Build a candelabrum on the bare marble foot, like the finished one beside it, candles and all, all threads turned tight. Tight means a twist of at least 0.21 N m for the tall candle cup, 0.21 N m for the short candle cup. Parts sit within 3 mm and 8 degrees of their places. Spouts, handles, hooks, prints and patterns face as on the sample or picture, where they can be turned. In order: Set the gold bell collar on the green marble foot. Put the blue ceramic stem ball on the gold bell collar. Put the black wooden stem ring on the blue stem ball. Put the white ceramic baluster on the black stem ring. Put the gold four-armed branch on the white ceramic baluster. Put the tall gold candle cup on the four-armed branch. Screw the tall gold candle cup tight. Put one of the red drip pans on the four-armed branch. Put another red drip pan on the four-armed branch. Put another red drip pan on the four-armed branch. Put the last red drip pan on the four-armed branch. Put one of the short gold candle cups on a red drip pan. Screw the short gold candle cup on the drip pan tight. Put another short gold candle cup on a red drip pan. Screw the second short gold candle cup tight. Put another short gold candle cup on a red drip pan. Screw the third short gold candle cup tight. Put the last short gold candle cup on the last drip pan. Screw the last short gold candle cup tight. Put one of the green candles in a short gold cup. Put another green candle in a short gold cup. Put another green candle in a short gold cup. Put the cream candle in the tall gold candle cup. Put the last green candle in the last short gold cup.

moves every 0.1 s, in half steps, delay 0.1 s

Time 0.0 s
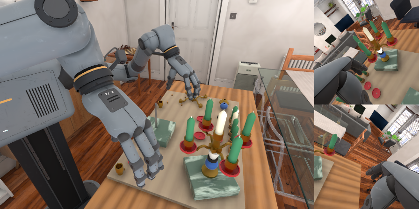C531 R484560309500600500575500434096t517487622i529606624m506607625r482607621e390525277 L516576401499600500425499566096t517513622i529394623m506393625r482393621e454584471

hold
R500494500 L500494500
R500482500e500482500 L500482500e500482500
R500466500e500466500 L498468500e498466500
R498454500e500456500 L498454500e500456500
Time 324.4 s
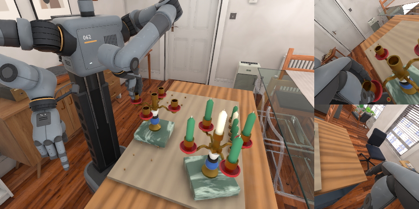C531 R424593338500600500536500407070t517487622i529604624m506544579r487540567e332512375 L470586413500600500465500406020t517472623i525434624m506436623r486457557e507507452

R523494518507496487500t500512502i499491501 Lt499495499i500503500m500502500
R543490532514492479500t500514502i499489501 L501498502t500501500i500499500m500499500
R561486545520488469500i499490500 Lt500501500i500499500m500499500
R574484552526486462500t500506500 Lt499501500i500498500m500498500
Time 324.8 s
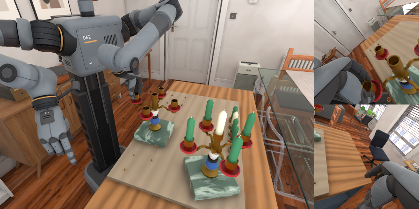C531 R429592342509599506539502408056t517497624i528595627m506544575r487540567e332512375 L470586413500600500465500406022t518473623i525433625m506436624r486457557e507507453

R577486555529486460500i500495499 L500498500t499502500i500498500m500497500
R577486555530486462500t499488497i499491499 L500492500t499506500i501494500m500493500r500501502
R577486555531484464500t499494500i500501500 L500470500t500513500i501488500m500487501r500501505e489464505
R576486553529484465500t500509500i500494500m500500498r500500499 L504452500500502500500t500516500i502484500m500483501r500501505e488450511
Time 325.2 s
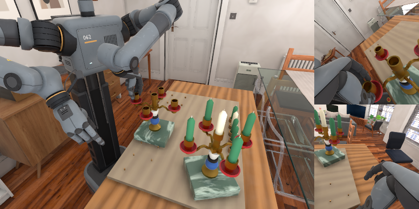C531 R446589354533590528550508414047t517501624i527586625m506544575r487540567e336511371 L470585413500600500465500406029t517476624i526430625m506432624r486457557e507506453

R562488542526490471500t501504500i500497500m500500499r500500499 L518456495i501488500r500501505e494462514
R546492533520492478500t501507499i500497499r500499500 L530468489500504500500r500501505e496470513
R540494529518492482500t500507499i500498499m500500501r500500501 L538474487500506500500r500501504e493468513
R538494526516494483500t500506500i500493499r500501500e521512480 L538476487m500499500r500501503e497476513
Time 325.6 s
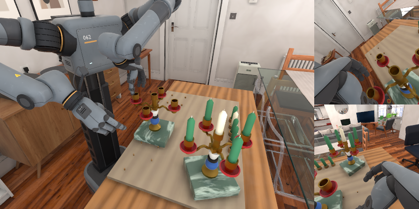C531 R461586365547575548560513421043t517503624i527582625m506544574r487540566e344509365 L473576412500600500463500407060t517491624i527415625m506416625r487459564e505497455

R531496520512496485500t500501500i500498500r500501500e512524485 L530482489500504500500
R522500516511496490500t500503500e505528488 L524488490
R520498512507498492500t500508500i500494500m500500499r500500499e499530489 L522490491499504498500
R520498517507498492500t501518499i499484498m500500497r500500497 L523492493e494486505
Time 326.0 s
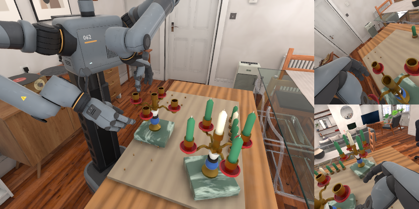C531 R467585370551565557565514425037t517508624i526579625m506544575r487541566e348512361 L481572409499600500460500408061t517492624i527415625m506415625r487460566e505494458

R520498517509496491500t499501500i500502500m500500501r500499500 L523492493e491482505
R522496516509496491500m500500501 L521492494500502500500e493484504
R521496514509498491500t499492500 L521492492500504500500
R522496516509498491500r500500501 L522494491500504500500
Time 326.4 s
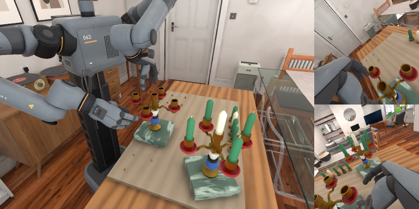C531 R472584373553558562568515428028t517516624i526576625m506544575r487540566e348520359 L485570408500600500458500409061t517492624i527415625m506415625r487460566e504491459

R527498518512496492500 L525508492499504498500
R531496520512494489500 L523520493
R521496514509496491500 L515516495500502500500
hold
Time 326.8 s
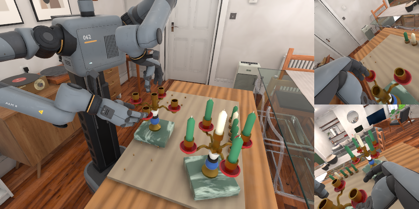C531 R477583377555549568571516432033t516512623i527580625m506544575r487540567e349531357 L491572406500600500456500410061t517492624i527415625m506415625r487460566e504492458

L498500501
hold
hold
hold
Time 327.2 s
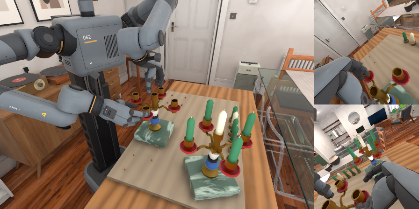C531 R478582377555547569572515432033t516512623i527580625m506544575r487540567e349533357 L491573406500600500455500410061t517492624i527415625m506415625r487460566e505492458

L502500499
L502500499
hold
hold
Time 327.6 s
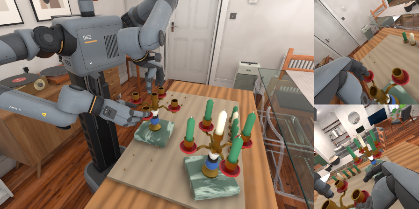C531 R478583377555547569572515432033t516512623i527580625m506544575r487540567e349533357 L491573405500600500455500410061t517492624i527415625m506415625r487460566e505492458

R507508510t501504500i500497500 L499520503t500497500i500503500m500503500
R514516520t500510500i499492500 L499538503t500491500i499509500m500508500
R518518522t500513500i499488500 L499544503500498500500t500488500i499512500m500512500
R516516519501500502500t500511500i499489500 L501538502t500488500i499512500m500512500
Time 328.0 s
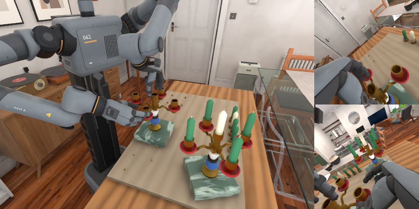C531 R480585380555547569572515432025t517518623i526576625m506544575r487540567e351534356 L491578406500600500456500410051t517488624i527420625m506420625r487460566e505494457

R510512515t500509500i499489500 L499524503t500490500i499512500m500512500
R505506509t501501500i500497500 L498512501t500491500i499512500m500512500
R502502504t501509497i499491497m500500498r500500498 L498504501t500491500i499510500m500511500
Rt502518494i499483493m500500497r500500497 Lt500490500i499506500m500505500
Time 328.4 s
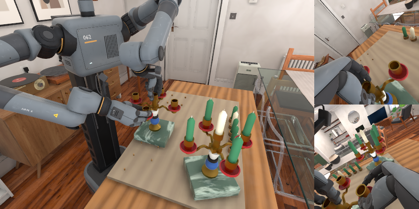C531 R482587383555547569571516432014t517525624i525567625m506544575r487540567e355534354 L491583406500600500456500410025t517476624i525434625m506434625r487460566e506497456

Rt502523492i498478491 Lt500496499i500503499m500502499
Rm500500497r500500497 Lt501485495i499508497m500506496r500499498
Rt503526492i498476491m500500497r500500497 Lt503475491i499513495m500512494r500500497
Ri498476490m500500497 Lt503473490i499514495
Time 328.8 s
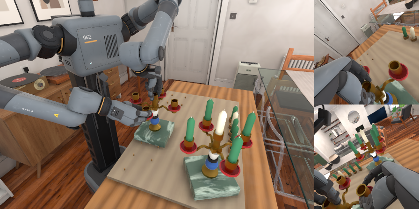C531 R482587383555547569571516432011t516527622i525565624m506544571r487540563e355534354 L491583406500600500456500410022t517474624i525436625m506436624r487459565e506497456

Rm500500497r500500497 Lt503472490i499516495m500514495r500500497
Ri498475490m500500497 Lr500500497
hold
Rm500500497r500501498 Lr500500497
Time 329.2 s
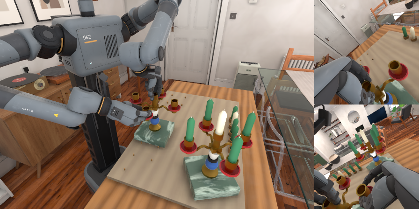C531 R482587383555547569571516432011t516527623i525565624m506544567r487540560e355534354 L491583406500600500456500410020t517473623i525436625m506437625r487460562e506497456

L500500500500494500500
L500500500500484500500
Rt504525492m500501498r500501498 L500500500498470501500r500499498
L498500501498456501500
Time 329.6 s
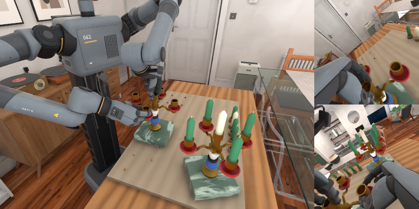C531 R482587383555547569571516432011t516527623i525565624m506544565r487541558e355534354 L491583406501600500464500407020t516473623i525437625m506437625r487460559e506498456

L498500501498440501500
L496500502501426502500t507472490m500514493r500499498
L496500502499418503500
L495500503498412501500t511472490i499513495m500515493r500499499e530516527
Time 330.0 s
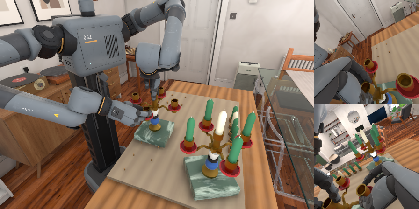C531 R483587383555547569571516432011t516527623i525565624m506545563r487542556e355534354 L491583406500600500511500401020t511473623i525438625m506436625r487458557e509502457

L496500500498408501500
L496500500499406503500
R498500501 L498498501498408501500e534500554
R496500502 L498500501498410501500
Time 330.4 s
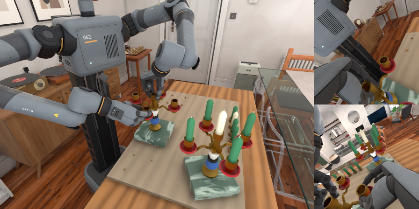C531 R482587383555547569571516432011t516527623i525565624m506545563r487542556e355534354 L491583406500600500572500431020t516474623i525437625m506437624r486458556e516505464

L498500501498410501500
L499500503498408501500
L499498503499430503500
L499498503499468503500
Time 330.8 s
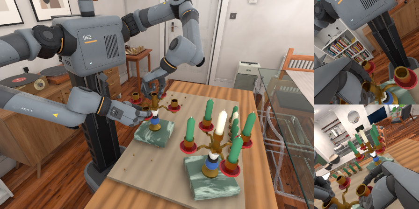C531 R482587383555547569571516432011t516527623i525565624m506545563r487542556e355534355 L490583406500600500600500490020t517473623i525437625m506437624r486458556e523504478

L499500503500492500500
hold
hold
L499500503500514500500
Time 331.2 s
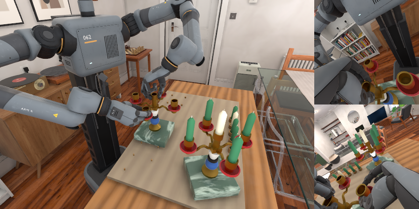C531 R482587383555547569571516432011t516527623i525565624m506545563r487542556e355534355 L490583406500600500600500499020t517473623i525437625m506437624r486458556e524504482

R499500503 L499500503500528500500
L501500502499544498500
L499500503499560498500
L499500503502570499500
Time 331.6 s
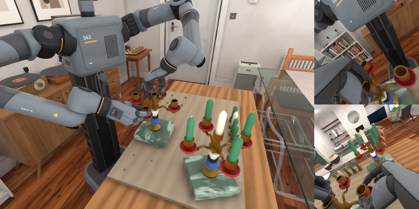C531 R482587383555547569571516432011t516527623i525565624m506545563r487542556e355534355 L490583406500600499597500474020t518473623i525436625m506437624r486458556e523505478

L501500502502574499500t503472490i499516494m500513494
L501500502501576497500
L502500504501578497500e468492451
Rt505525491r500501500 L501500502501578497500
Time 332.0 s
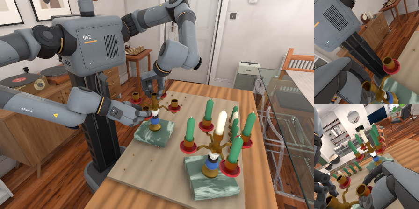C531 R482587383555547569571516432011t516527623i525565624m506545563r487542556e355534355 L490583406500600500568500427020t519473623i525436625m506438624r486458556e518507467

L501500502501576497500
L503500501500570500500
L503500501500564500500t500472490m500512495
L503500501501562497500
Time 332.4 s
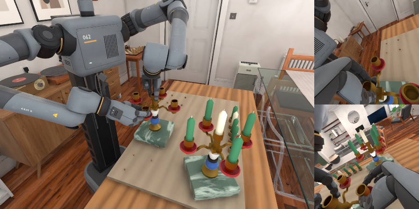C531 R482587383555547569571516432011t517527623i525565624m506545563r486543556e355534355 L490583406499600500520500402020t521473623i525436625m506438624r486458556e512505459

L504500500501562497500
L504500500500562500500e480476492
L504500500500558500500t498472490m500511495
L504500498499544498500
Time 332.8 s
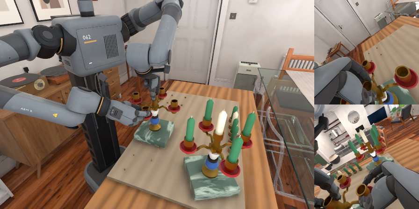C531 R481587383555547569571516432011t517527623i525565624m506545563r486543556e355534355 L490583406499600500474500403020t522474623i525435625m506439624r486458556e508501456

R503500501500500500500 L505500497499530498500t495472490
L507500496499524498500
L507500496499522498500
L504500498500494500500
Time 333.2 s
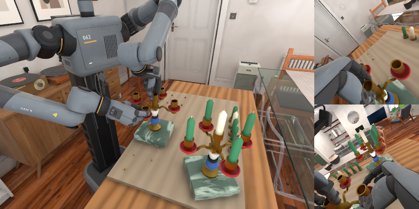C531 R481587383556547569571516432011t516527623i525565624m506545563r486543556e355534355 L490583407500600501453501412019t520473623i525434625m506440624r486458556e506498456

hold
hold
R500500500500500500500
hold
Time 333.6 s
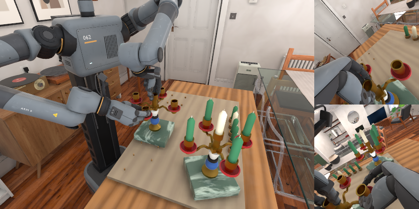C531 R481587383556547569571516432011t516527623i525565624m506545563r486543556e355534355 L490583406500600501457501410020t518473623i525434625m506440624r486458556e506499456

Rt503517495i499483494 Lt498482495i499513497m500506498
Rt501504499i500496499 Lt500496499i500503499m500501499
Rt500499500i500501500 Lt500501500i500499500m500499500
Rt500499500i500501500 Lt500501500i500499500m500498500
Rt500498500i500502500 L503498501t500501500i500498500m500498500
Rt500498500i500502500 Lt500502500i500498500m500498500
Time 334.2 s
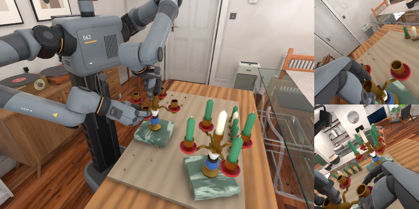C531 R482587383556547569571516432015t516525623i525567625m506545563r486543556e355534355 L490583406500600501457501410024t519475624i525432625m506437625r486458556e506499456

R496498497t501492500i501507500m500499503r500499502 L500492500t499506500i501494500m500491500r500501502
R483488484t501491500i501508500m500499507r500498506 L500470500t499512500i501489500m500483500r500501505
R466478468496502502500t500493500m500498507r500497507 L509454500500504500500t499512500i501488500m500483500r500501505
R453476452489508510500m500500507r500498506 L538460501500520500500t499508500m500489500r500501506
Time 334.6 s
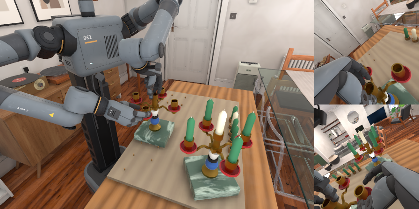C531 R479585380556547569571516431025t517518623i526575625m506544568r487541560e352534356 L491579406500600501457501410042t518483624i526424625m506426625r487459560e506497457

R454480445483514515500m500500505r500500505e474416520 L561474500500530500500t499503500r500501505
R467488454483514515500e490428516 L561488500500528500500r500501504
R478498462486512516500m500500502 L551498499500524500500r500500503
R482498464488512515500r500500501 L544502498500520500500t500499500
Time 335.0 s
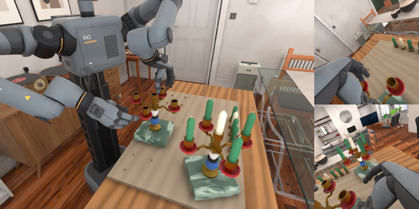C531 R470582370556560557563515423028t516516623i526576625m506543574r487540566e346519360 L502574406500600501440500420054t517489624i527418625m506418625r487460565e508493462

R479498464487512514500 L541500497499520498500r500500501
R474498457484516517500 L549498500499524498500
R464498442479522529500 L573498499499536498500
R458500427473528539500 L594500499500544500500
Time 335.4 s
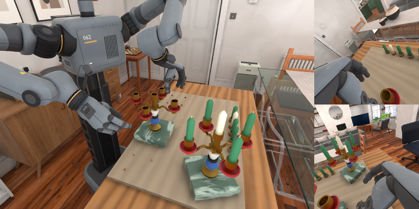C531 R465583360554572544551513415028t516516623i526576625m506543575r487540567e345512363 L513574406500600500427500432053t517488624i527418625m506418625r487460567e511492466

R456506419472530541500 L603502499500548500500
R458510418474532542500 L605506498499550498500e522498547
R459518420478532545500 L601512496499550498500e521502545
R459526420481530546500 L598520495499550498500
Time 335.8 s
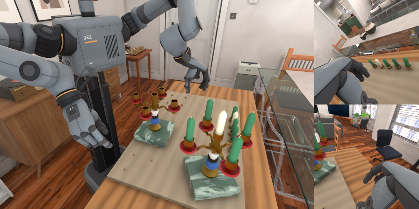C531 R455585341535592517527507404028t516516623i526576625m506543575r487540567e346510363 L535575405500600500407500463053t517488624i527418625m506418625r487460567e516492476

R459534424483528547500 L597530496499550498500
R466532434488526542500 L595538497497550499500
R475526452492520533500e541520475 L593546497498550501500
R485518471496512522500 L589550499500550500500
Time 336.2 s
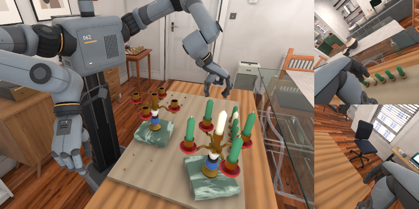C531 R446591325507600502505501400028t516516623i526576625m506543575r487540567e354516356 L556582404500600500400500501053t517488624i527418625m506418625r487460567e521496485

R494508488 L587554498499550498500
L582556498497548499500
L575556498497542499500
L561554496497534499500
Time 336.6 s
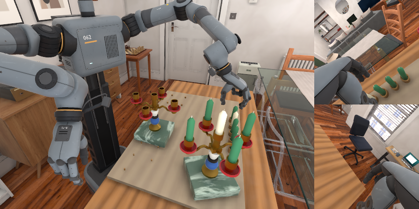C531 R444592322500600500501500400028t516516623i526576625m506543575r487540567e358518354 L575594404499600501407499536053t517488624i527418625m506418625r487460567e526507490

R501502502 L537548497497520499500
L514536497497508499500
L502518499
L499504498
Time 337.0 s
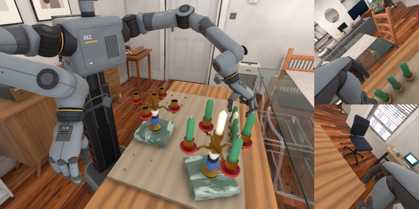C531 R444593322500600500501500400028t516516623i526576625m506543575r487540567e358518354 L582603404500600500413500549053t517488624i527418625m506418625r487460567e529516490

hold
hold
L500524500t500496500i500504500m500505500
L499546498t500490500i499510500m500510500
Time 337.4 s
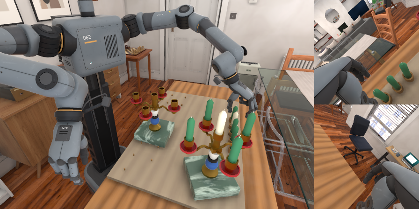C531 R444593322500600500501500400028t516516623i526576625m506543575r487540567e358518354 L582603403500600499413500548053t517488624i527418625m506418625r487460567e529517490

L499554498t500488500i499512500m500512500
L501548497t500489500i499513500m500512500
L500532500t500490500i499514500m500512500
L500516500t500490500i499507500m500511500
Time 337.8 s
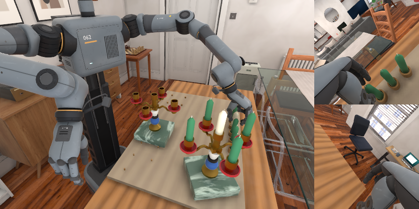C531 R444593322500600500501500400028t516516623i526576625m506543575r487540567e358518354 L582615403500600500413500548027t517476624i525432625m506432625r487460567e529522487

L500504500t500490500i499507499m500506500
Lt500499500m500504500
Lt501494498i499508498m500504498r500500499
Lt502485494i499511496m500508496r500500497
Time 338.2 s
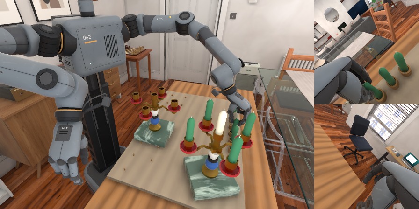C531 R444593322500600500501500400028t516516623i526576625m506543575r487540567e358518354 L582616403500600499412500548015t516471624i525438625m506439625r487460567e529524486

Lt503479492i499511496m500508495
Lm500507496r500500497
Lt503478492i499512496m500508496r500500497
Lt503477492i499513496m500509496r500500497
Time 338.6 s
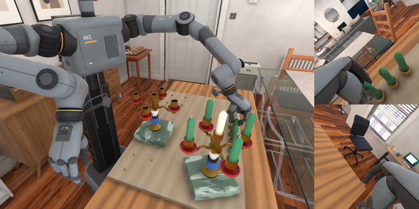C531 R444593322500600500501500400028t516516623i526576625m506543575r487540567e358518354 L582616403500600499412500548012t517469623i525440625m506441624r487460563e529524486

Lt503477491i499514495r500500497
Lt503476491m500510496r500500497
L500490500m500510495
L498472501i499515494r500499497
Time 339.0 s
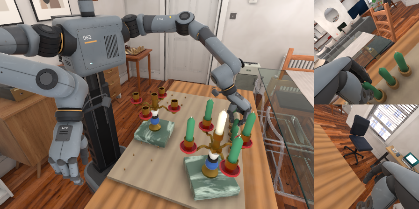C531 R444593322500600500501500400028t516516623i526576625m506543575r487540567e358518354 L582616403500600500412500548012t517468623i525440625m506441624r487460560e529524486

L496454502
L492442502500498500500t503478492i499513495m500509496e497460513
L473436505500494500500r500499499
L449428506498486501500
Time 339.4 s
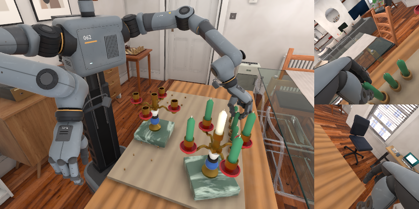C531 R444593322500600500501500400028t516516623i526576625m506543575r487540567e358518354 L580605403500600499412500547012t517469623i525440625m506441624r487459557e529518488

L432424508501482502500
L428422508501482502500
L428422508501480502500
L428422508501480502500
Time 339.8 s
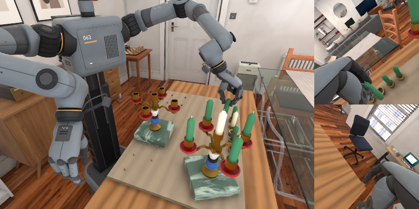C531 R444593322500600500501500400028t516516623i526576625m506543575r487540567e358518354 L566589405500600498407500536012t517469623i525440625m506441624r487458557e526504493

L428424508503482501500
L429424507503480501500e478450505
L425426507501480502500e476452501
L419430508501480502500
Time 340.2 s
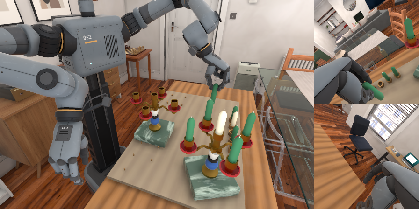C531 R444593322500600500501500400028t516516623i526576625m506543575r487540567e358518354 L551572406500600499402500521012t517469623i525440625m506441624r487458557e522493496

L414440508501480502500
L408450509500480500500t502479492m500508496r500499500
L402464510503480501500
L397476510503480501500
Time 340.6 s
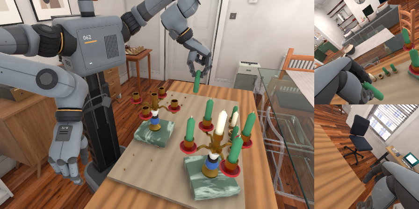C531 R444593322500600500501500400028t516516623i526576625m506543575r487540567e358518354 L532559408500600498400501507012t516469623i525440625m506441624r486457557e517485496

L396486508501480502500e474472466
L395496509501480502500t503478492m500509496e470474459
L393500510501480502500
L393500510501482502500
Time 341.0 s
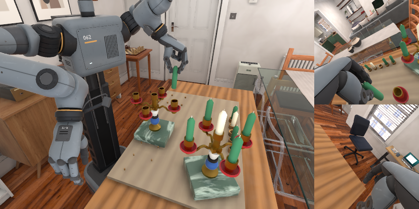C531 R444593322500600500501500400028t516516623i526576625m506543575r487540567e358518354 L509557411500600499400500491012t516469623i525440625m506441624r486457557e511479489

L395500509501482502500
L395502509501480502500
L395502511501480502500e457486446
L397500510501482502500e453486448
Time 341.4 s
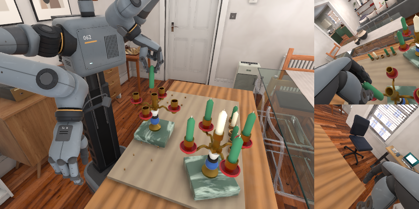C531 R444593322500600500501500400028t516516623i526576625m506543575r487540567e358518354 L486557413500600499403500477012t516469623i525440625m506441624r486457557e504475478

L414506508501486502500
L446516505500490500500
L477520503
L494512501
